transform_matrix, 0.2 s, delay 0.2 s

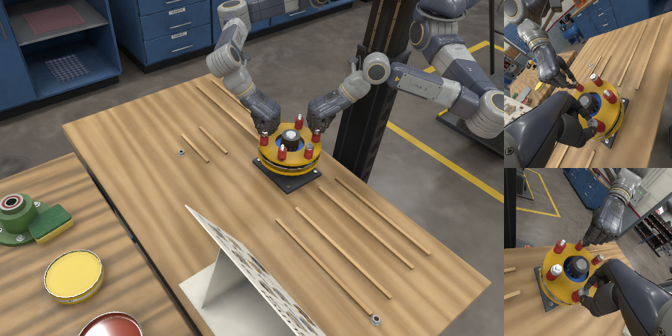R 535 1 158, -1 0 -100, -46 89 1, 2, tips 15 35 124, 16 60 124, 7 45 64, -10 43 57, -21 41 51. L 418 101 157, 0 0 -100, -72 70 0, 2, tips 16 -36 124, 16 -61 125, 7 -45 64, -10 -43 57, -22 -41 52. Base. Camera 1246 577 896, -54 -47 -70, -68 73 4
right matrix: -0.890 -0.457 -0.008 0.535 -0.457 0.890 0.004 0.001 0.005 0.007 -1.000 0.158; gripper: 0.002; thumb: 0.015 0.035 0.124; index: 0.016 0.060 0.124; middle: 0.007 0.045 0.064; ring: -0.010 0.043 0.057; little: -0.021 0.041 0.051
left matrix: -0.697 -0.717 -0.002 0.418 -0.717 0.697 -0.001 0.101 0.002 0.001 -1.000 0.157; gripper: 0.002; thumb: 0.016 -0.036 0.124; index: 0.016 -0.061 0.125; middle: 0.007 -0.045 0.064; ring: -0.010 -0.043 0.057; little: -0.022 -0.041 0.052
base: 0.000 0.000 0.000

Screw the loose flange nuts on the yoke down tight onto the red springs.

right matrix: -0.955 -0.298 -0.008 0.533 -0.298 0.955 0.003 0.001 0.007 0.005 -1.000 0.157; gripper: 0.000; thumb: 0.021 0.072 0.105; index: 0.022 0.029 0.108
left matrix: -0.807 -0.591 -0.003 0.419 -0.591 0.807 0.000 0.101 0.003 0.002 -1.000 0.158; gripper: 0.000; thumb: 0.021 -0.072 0.104; index: 0.023 -0.024 0.104; ring: -0.010 -0.043 0.056; little: -0.021 -0.042 0.052
